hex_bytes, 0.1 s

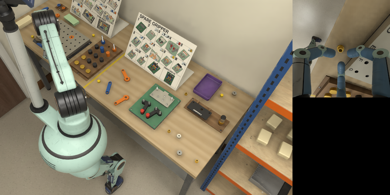R -583 1301 1177, 1 100 -1, 65 0 76, 28, tips 0 -22 132, 19 11 133, -19 11 132. Base. Camera 1322, 0 83 55, 100 0 0

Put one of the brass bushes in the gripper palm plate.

8157EE875800800800D478008267F37E17EC7EE82A7E67E5800800800
